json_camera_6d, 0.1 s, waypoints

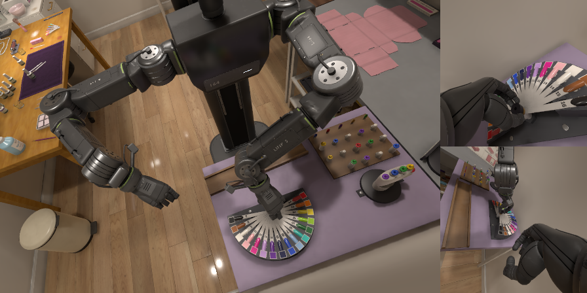R -149 142 655, 21 47 86, 90 25 -35, 6, tips 15 26 91, 15 53 92, 5 37 62, -8 34 56, -18 33 50. L 155 201 712, 20 47 86, -58 -65 50, 19, tips 13 -24 104, 20 -56 105, 5 -56 105, -8 -34 55, -18 -33 50. Base. Camera 809, -20 -47 -86
{"right": {"position": [-0.149, 0.142, 0.655], "rotation": [0.381, -0.847, 0.372, 0.901, 0.251, -0.353], "gripper": 0.006, "thumb": [0.015, 0.026, 0.091], "index": [0.015, 0.053, 0.092], "middle": [0.005, 0.037, 0.062], "ring": [-0.008, 0.034, 0.056], "little": [-0.018, 0.033, 0.050]}, "left": {"position": [0.155, 0.201, 0.712], "rotation": [-0.788, 0.599, -0.144, -0.581, -0.646, 0.495], "gripper": 0.019, "thumb": [0.013, -0.024, 0.104], "index": [0.020, -0.056, 0.105], "middle": [0.005, -0.056, 0.105], "ring": [-0.008, -0.034, 0.055], "little": [-0.018, -0.033, 0.050]}, "base": [0.000, 0.000, 0.000]}

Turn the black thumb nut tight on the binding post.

{"right": {"position": [-0.148, 0.142, 0.655], "rotation": [0.384, -0.844, 0.373, 0.901, 0.253, -0.353], "gripper": 0.007, "thumb": [0.015, 0.026, 0.091], "index": [0.015, 0.053, 0.092], "middle": [0.005, 0.037, 0.062], "ring": [-0.008, 0.034, 0.055], "little": [-0.018, 0.033, 0.049]}, "left": {"position": [0.156, 0.201, 0.711], "rotation": [-0.775, 0.615, -0.149, -0.597, -0.633, 0.494], "gripper": 0.003, "thumb": [0.013, -0.023, 0.105], "index": [0.020, -0.049, 0.106], "middle": [0.006, -0.056, 0.105], "ring": [-0.008, -0.034, 0.055], "little": [-0.017, -0.033, 0.050]}, "base": [0.000, 0.000, 0.000]}
